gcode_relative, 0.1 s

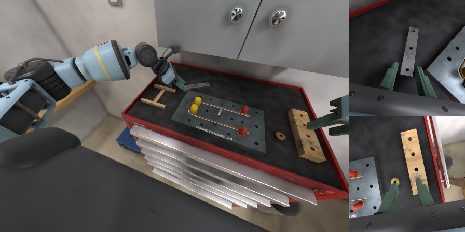R 477 -265 96, 36 0 -93, -1 -100 0, 37. L 621 154 17, 37 -60 -71, -85 -53 1, 37. Base. Camera 186 28 344, 59 23 -77, 37 -93 0

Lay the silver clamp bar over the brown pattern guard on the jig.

T2 G91 G1 X2.4 Y-3.4 Z1.0
